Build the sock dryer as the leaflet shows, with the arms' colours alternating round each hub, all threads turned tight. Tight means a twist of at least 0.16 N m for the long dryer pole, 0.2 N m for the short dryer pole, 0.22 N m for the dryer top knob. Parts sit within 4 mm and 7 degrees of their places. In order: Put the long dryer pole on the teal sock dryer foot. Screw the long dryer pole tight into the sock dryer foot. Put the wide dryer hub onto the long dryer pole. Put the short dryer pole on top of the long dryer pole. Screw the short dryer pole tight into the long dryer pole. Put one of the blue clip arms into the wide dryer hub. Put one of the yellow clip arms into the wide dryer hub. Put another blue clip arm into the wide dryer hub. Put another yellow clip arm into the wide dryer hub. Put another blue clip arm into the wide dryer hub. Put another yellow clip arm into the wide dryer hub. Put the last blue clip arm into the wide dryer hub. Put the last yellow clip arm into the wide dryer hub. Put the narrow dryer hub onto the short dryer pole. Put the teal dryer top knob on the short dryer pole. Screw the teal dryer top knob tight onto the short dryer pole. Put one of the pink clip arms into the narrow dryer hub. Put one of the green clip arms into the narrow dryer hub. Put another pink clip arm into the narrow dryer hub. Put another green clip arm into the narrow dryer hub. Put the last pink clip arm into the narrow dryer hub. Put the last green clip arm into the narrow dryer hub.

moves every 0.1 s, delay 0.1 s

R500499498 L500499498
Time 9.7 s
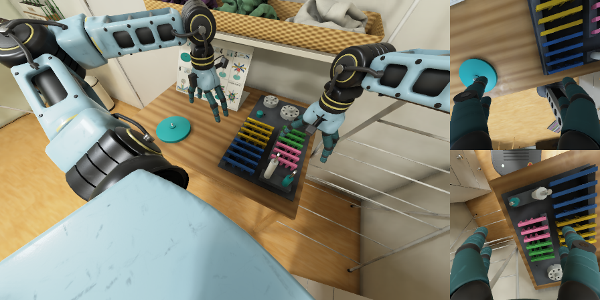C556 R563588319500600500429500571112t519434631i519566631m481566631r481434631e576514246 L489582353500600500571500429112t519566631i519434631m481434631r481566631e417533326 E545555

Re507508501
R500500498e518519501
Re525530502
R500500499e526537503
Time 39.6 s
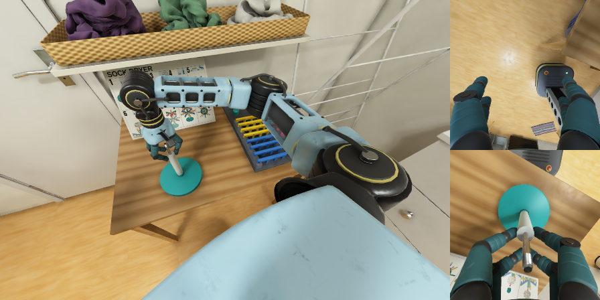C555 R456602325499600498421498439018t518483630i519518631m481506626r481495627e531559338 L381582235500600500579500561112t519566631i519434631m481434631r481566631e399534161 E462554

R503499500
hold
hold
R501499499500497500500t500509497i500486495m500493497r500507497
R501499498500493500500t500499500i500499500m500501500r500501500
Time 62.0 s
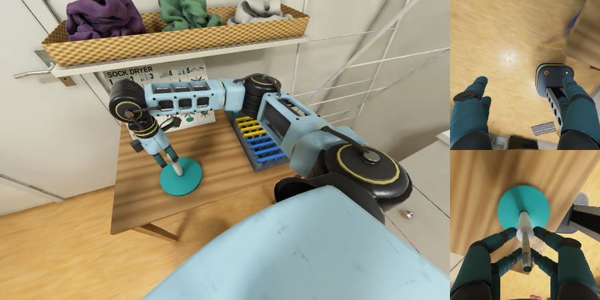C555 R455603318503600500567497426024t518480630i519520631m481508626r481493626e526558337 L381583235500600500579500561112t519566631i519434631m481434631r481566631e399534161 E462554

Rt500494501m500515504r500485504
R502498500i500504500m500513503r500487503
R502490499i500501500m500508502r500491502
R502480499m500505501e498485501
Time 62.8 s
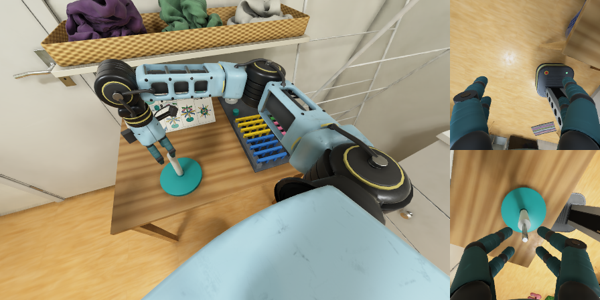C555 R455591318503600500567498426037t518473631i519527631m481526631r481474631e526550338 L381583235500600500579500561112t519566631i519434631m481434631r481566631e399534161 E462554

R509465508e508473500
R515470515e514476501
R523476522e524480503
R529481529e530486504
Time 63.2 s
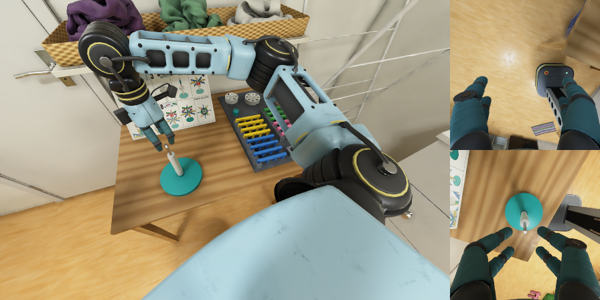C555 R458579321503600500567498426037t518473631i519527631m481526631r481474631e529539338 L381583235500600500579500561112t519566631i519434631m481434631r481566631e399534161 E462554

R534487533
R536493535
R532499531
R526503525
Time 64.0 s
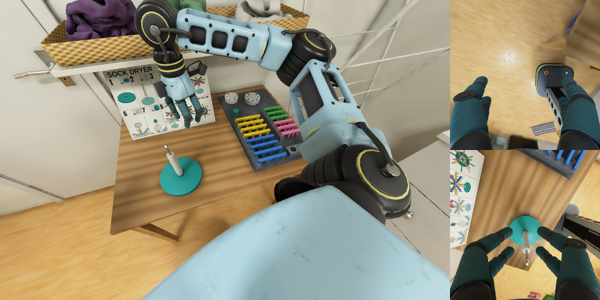C555 R475576338503600500567497426037t518473631i519527631m481526631r481474631e547538340 L381582235500600500579500561112t519566631i519434631m481434631r481566631e399534161 E462554

hold
B501499500
B507494500
B519485501
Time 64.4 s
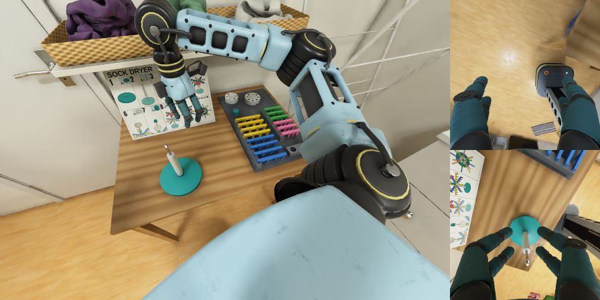C555 R475575338503600500567498426037t518473631i519527631m481526631r481474631e547538340 L381582235500600500579500561112t519566631i519434631m481434631r481566631e399534161 E462554

B530475502
B536470502
B534472501
B526479501
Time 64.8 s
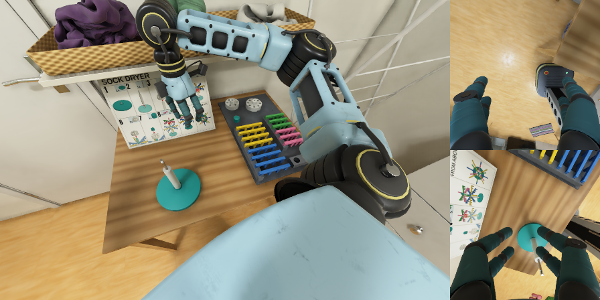C555 R475576338503600499567497426037t518473631i519527631m481526631r481474631e548538337 L381582236500600500579500561112t519566631i519434631m481434631r481566631e398534158 E462554

B513489500
hold
hold
hold
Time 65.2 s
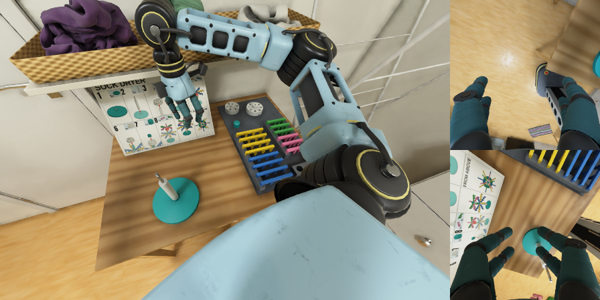C555 R475575337503600500567498426037t518473631i519527631m481526631r481474631e548537340 L382582235500600500579500561112t519566631i519434631m481434631r481566631e399533160 E462554

hold
hold
hold
hold
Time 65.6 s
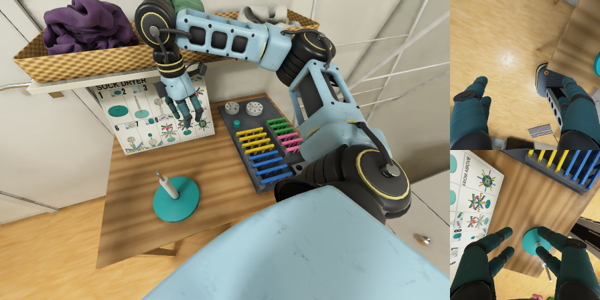C555 R474576338504600499567497426037t518473631i519527631m481526631r481474631e547537340 L381583235500600500579500561112t519566631i519434631m481434631r481566631e399534161 E462554

hold
hold
hold
R511498502t501496500i500504500m500504500r500496500
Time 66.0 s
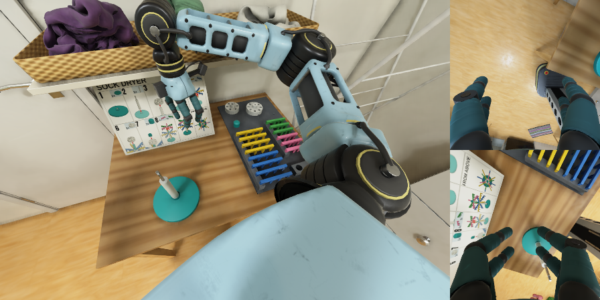C555 R475575338503600500567498426037t518473631i519527631m481526631r481474631e547537340 L381582235500600500579500561112t519566631i519434631m481434631r481566631e399534161 E462554

R523495504501501500500t501484500i500515500m500516500r500484500
R538491507502502500500t500473500i500527500m500527500r500473500
R550489510503503500500t500476500i500525500m500526500r500475500
R560487512503503500500
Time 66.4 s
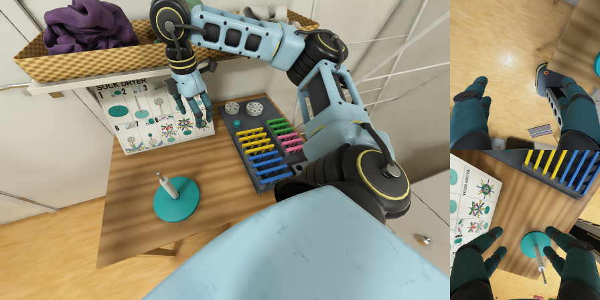C555 R483574340503600501566499425075t519453632i519544632m481544632r481456632e554538340 L381582235500600500579500561112t519566631i519434631m481434631r481566631e399534161 E462554

R565487513503503500500
R562489514503501500500m500503500
R557493514503499499500
R551499516503495499500
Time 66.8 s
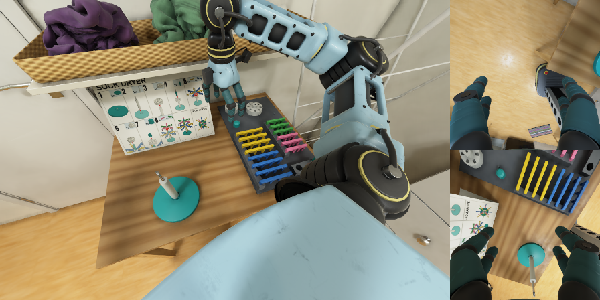C555 R504569345502600506564503423095t519444631i519555632m481556631r481445631e573540335 L381582235500600500579500561112t519566631i519434631m481434631r481566631e398534161 E462554

R548505517503492498500
R545512520503487498500
R541519523503483498500
R538526526502478497500
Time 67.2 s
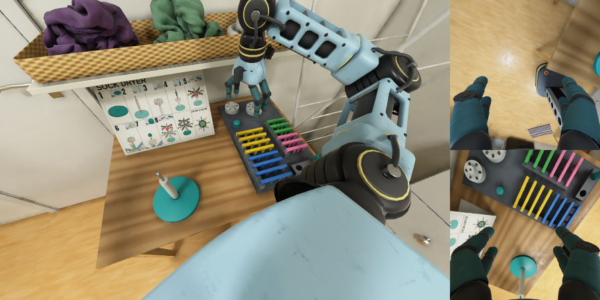C555 R523573352502600510574505433095t519444631i519556632m481556631r481445631e590545325 L381582235500600500579500561112t519566631i519434631m481434631r481566631e398534161 E462554

R534533528502474496500
R531539531503470496500
R527546533503466496500
R524552536503462495500
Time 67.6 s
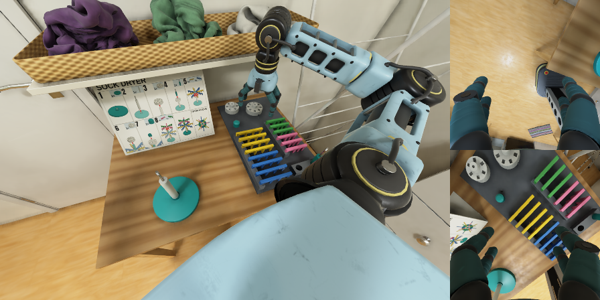C555 R533584362503599512591503458096t519444631i519556631m481556631r481445631e596547320 L381582235500600500579500561112t519566631i519434631m481434631r481566631e398534161 E462554

R522557538503459494500
R519559540503458493500
R518560541503460493500
R515557543503464494500
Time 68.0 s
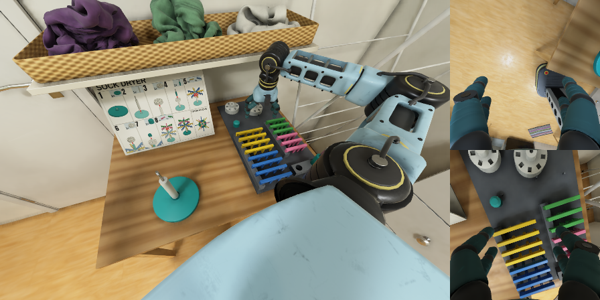C555 R541607378503599516599495512096t519444631i519556631m481556631r481445631e597550318 L381582235500600500579500561112t519566631i519434631m481434631r481566631e398534161 E462554

R514553544504470495500
R512545545505478496500
R509538544505486498500
R506528543505497500500e477505520
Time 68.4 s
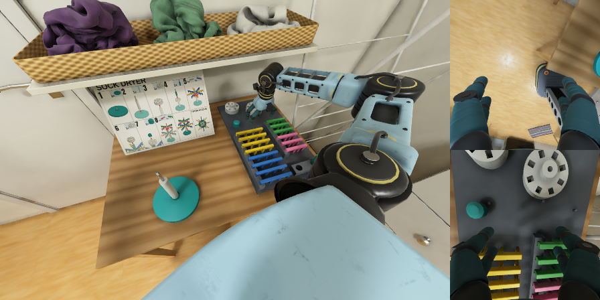C555 R546622392503598520591489540096t519444631i519556631m481556631r481445631e593552322 L381582235500600500579500561112t519566631i519434631m481434631r481566631e398534161 E462554

R503520542506506502500
R499509543506517505500
R497502543507525507500
R495498540506529508500
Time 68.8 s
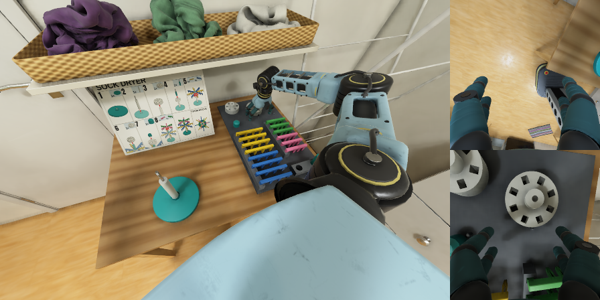C555 R547629409502597525596491526096t519444631i519556631m481556631r481445631e582554331 L381582235500600500579500561112t519566631i519434631m481434631r481566631e398534161 E462554

R495496535506528508500
R496496529505523507500
R497497522504518506500
R497498513502511504500
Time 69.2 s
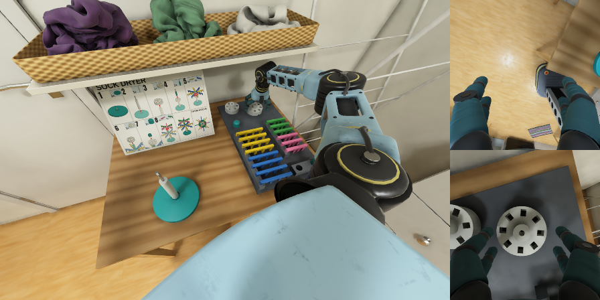C555 R546628420502595530600499497096t519444631i519556631m481556631r481445631e573556335 L381582235500600500579500561112t519566631i519434631m481434631r481566631e398534161 E462554

hold
hold
hold
hold
hold
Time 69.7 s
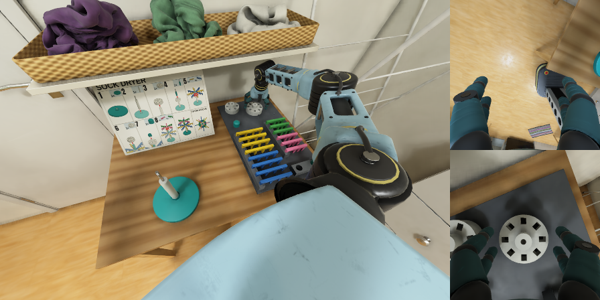C555 R546628422502595530600500492096t519444631i519556631m481556631r481445631e571556336 L381582235500600500579500561112t519566631i519434631m481434631r481566631e398534161 E462554

hold
hold
hold
R499499499
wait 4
R500501499
R499503499501501500500
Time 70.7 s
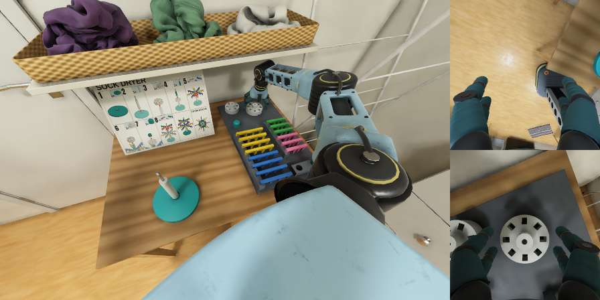C555 R545628422502595530600500492096t519444631i519556631m481556631r481445631e571556336 L381582235500600500579500561112t519566631i519434631m481434631r481566631e398534161 E462554

R498505499
R499506499
R500506499
R500507499
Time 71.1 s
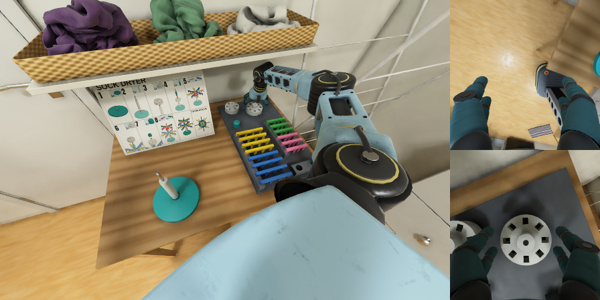C555 R545630422502595531600500491096t519444631i519556631m481556631r481445631e570557336 L381582235500600500579500561112t519566631i519434631m481434631r481566631e398534161 E462554

R500506499
R500506499
R500506499
R500506499
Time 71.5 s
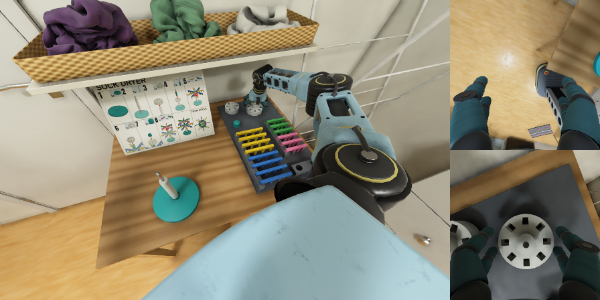C555 R545633422502595531600500491096t519444631i519556631m481556631r481445631e570558336 L381582235500600500579500561112t519566631i519434631m481434631r481566631e398534161 E462554

R500504499
R501502499
hold
hold
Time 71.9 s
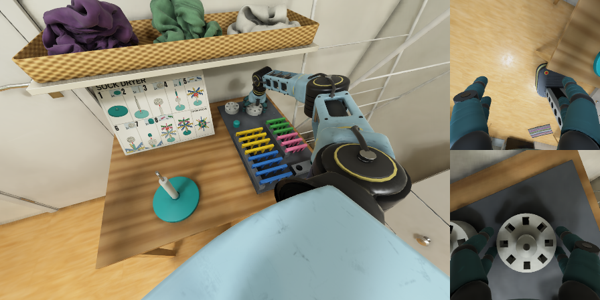C555 R545634422502595531600500492096t519444631i519556631m481556631r481445631e569559336 L381582235500600500579500561112t519566631i519434631m481434631r481566631e398534161 E462554

hold
hold
R500499499
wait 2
R501498499500499499500t500509500i500492500m500491500r500509500
Rt500511500i500489500m500488500r500511500
Rt500502500i500499500m500499500r500501500
Rt500508500i500487500m500486500r500514500
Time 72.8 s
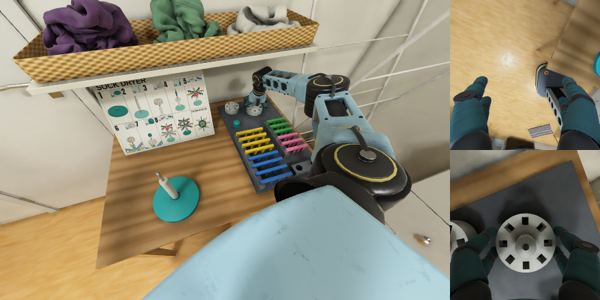C555 R545634422503595531600500492083t519451631i519550632m481550631r481451631e569559336 L381582235500600500579500561112t519566631i519434631m481434631r481566631e398534161 E462554

Rt500521499i500467497m500467497r500533497
R500500499t500534495i500449488m500448488r500551487
Ri500450488r500550487
Rt500528497i500455491m500455491r500545491
R501499499t499523498i500461494m500461494r500539493
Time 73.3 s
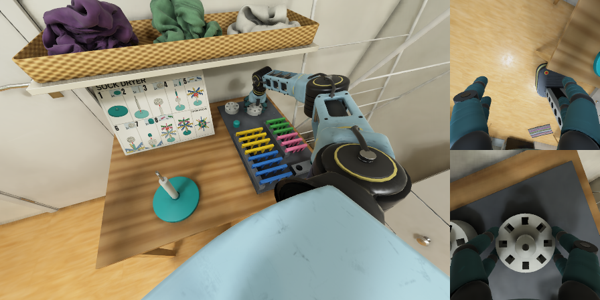C555 R545634422503595531600500492076t519455631i519547632m481547631r481454631e569559336 L381582235500600500579500561112t519566631i519434631m481434631r481566631e398534161 E462554

R501497499t499520499i500466496m500465496r500534496
R501491498t499518500i500469497m500469497r500531497
R500485497500499500500t499516500i500472498m500471498r500528498
R500484491500497499500i500473498m500472498r500527498
